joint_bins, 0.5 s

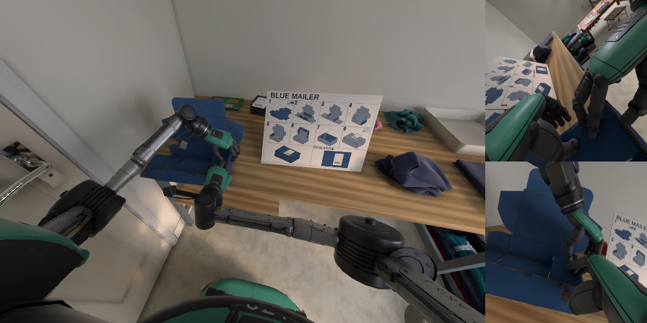R joints 52 -2 -91 87 -16 -80 109, 441 207 845, 40 31 -86, 91 -13 38, 40, tips 17 51 117, 21 106 124, 4 106 124, -13 111 118, -21 38 54. L joints 43 34 -29 79 80 -80 -71, 538 180 864, 12 -6 -99, -5 100 -7, 30, tips 15 -25 124, 21 -70 125, 4 -70 125, -12 -71 121, -27 -73 109. Torso joints 275. Base. Head 12 42. Camera 120 17 1329, 66 15 -74, 21 -98 -2

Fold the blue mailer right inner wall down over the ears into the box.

128 128 128 127 128 128 128 126 128 122 134 128 128 128 128 139 129 128 124 133 128 128 128 125 123 126 112 126 136 113 84 128 128 128 128 128 128 128 128 128 128 128 128 128 128 128 128 128 128 128 128 128
